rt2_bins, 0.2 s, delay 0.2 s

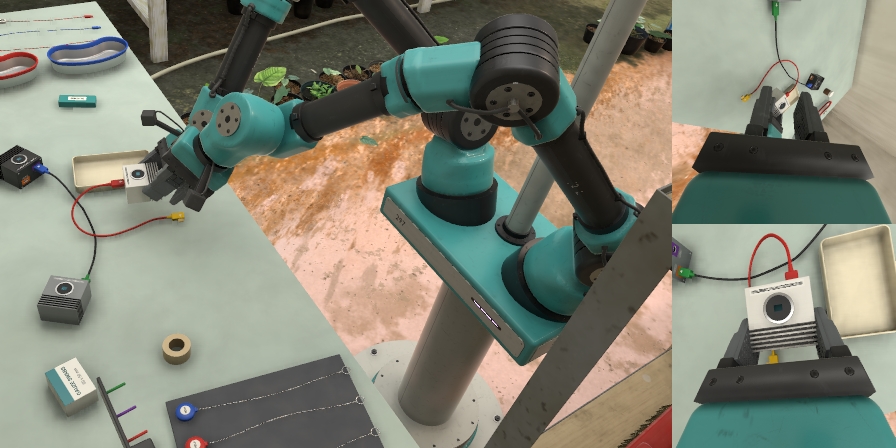R 631 -397 81, 73 -18 -66, -24 -97 0, 65. L 663 -215 228, 50 -37 -78, 53 -58 62, 30. Camera 957 539 956, -48 -54 -70, -83 54 15

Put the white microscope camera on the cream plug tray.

0 127 117 128 128 128 128 107 128 128 128 128 128 128 174
